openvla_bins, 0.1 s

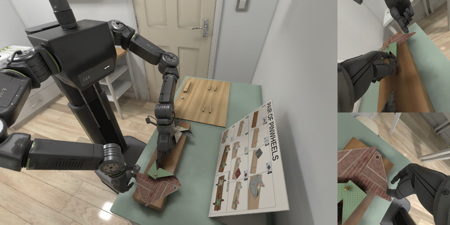R -144 274 636, 34 22 92, -35 93 -9, 8, tips 13 25 105, 13 54 105, 5 37 62, -8 34 55, -18 33 50. L -27 192 718, 6 76 65, 6 -65 76, 0, tips 28 -65 80, 24 -93 102, 5 -34 54, -8 -32 49, -18 -31 46. Base. Camera 1438, -6 -74 -67

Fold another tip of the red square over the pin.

132 127 129 129 128 129 22 127 127 128 128 128 128 128 128 128 128 128 128 128 128 128 128 129 129 128 128 128 0 128 128 128 128 128 128 128 128 128 128 128 128 128 128 128 128 128 128
